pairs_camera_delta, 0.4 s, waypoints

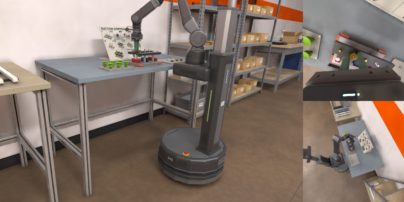R -119 -409 1732, -4 94 33, 30 -30 90, 23. Base. Camera 1153, 5 -94 -33

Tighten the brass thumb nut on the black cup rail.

position x=-1 y=+0 z=+0 rotation rx=-0.8 ry=+16.4 rz=+5.6 grip=-23 | base forward=+0 left=+0 turn_left=+0.0
